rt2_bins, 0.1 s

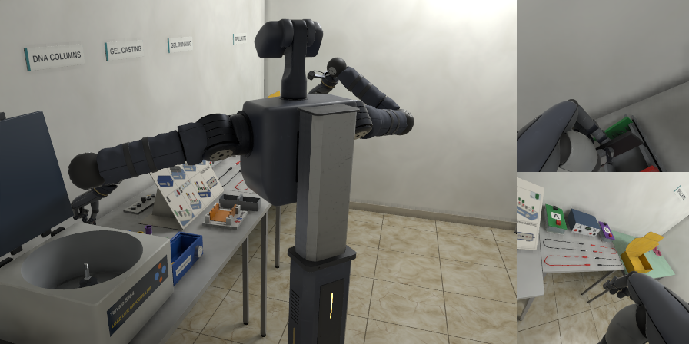R 481 -376 392, 0 0 -100, 100 0 0, 96, tips 15 -12 123, 21 106 124, 4 106 125, -13 107 122, -28 104 102. L 502 534 97, 4 7 -100, -50 -86 -8, 0, tips 15 -36 124, 17 -52 126, 6 -44 72, -10 -40 63, -21 -39 57. Base. Camera -952 635 750, 84 -44 -33, -46 -89 0

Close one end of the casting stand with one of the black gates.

0 128 128 128 128 128 128 0 128 128 128 128 128 128 128 128 128 128 128 128 128 128 128 126 113 140 128 128 114 254 128 128 128 128 128 128 128 128 127 128 128 127 128 128 128 128 128 128
